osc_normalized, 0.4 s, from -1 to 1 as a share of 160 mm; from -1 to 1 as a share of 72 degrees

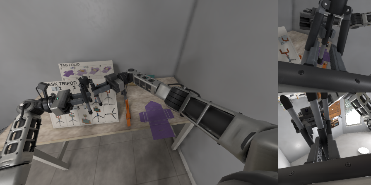R 483 95 1066, -46 89 0, -89 -46 1, 15. L 479 136 1042, 9 -100 0, -100 -9 0, 24. Base. Head -14 41. Camera 122 -20 1339, 73 -18 -66, -24 -97 0

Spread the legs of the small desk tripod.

[0.000, 0.000, 0.000, 0.000, 0.000, 0.000, 1.00, -0.006, 0.073, 0.015, -0.004, 0.001, 0.000, -0.27, 0.000, 0.000, 0.000, 0.000, 0.000]
